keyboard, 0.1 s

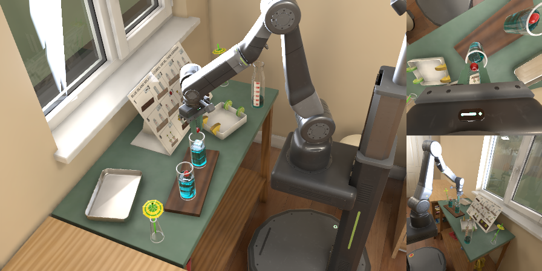R -87 1032 1179, 0 100 0, -70 1 -72, 19. Base. Camera 1220, -4 67 74, 100 6 0

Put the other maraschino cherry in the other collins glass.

> f4 s1 x3
